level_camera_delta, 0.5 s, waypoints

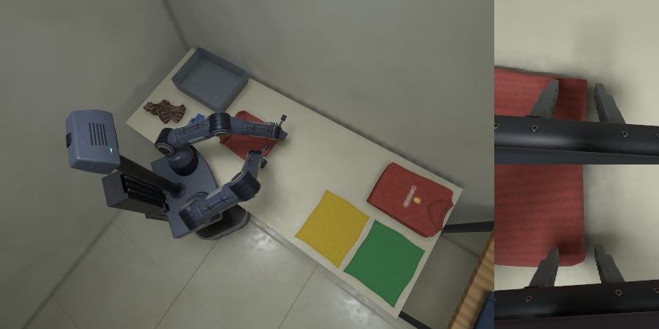R -100 1280 431, -1 98 22, 80 14 -58, 46. L 31 1280 614, 14 90 42, 81 14 -57, 46. Base. Camera 1341, -12 94 31, 99 13 0

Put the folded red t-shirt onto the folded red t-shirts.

R488538507501499500500 L492537501 B500500500
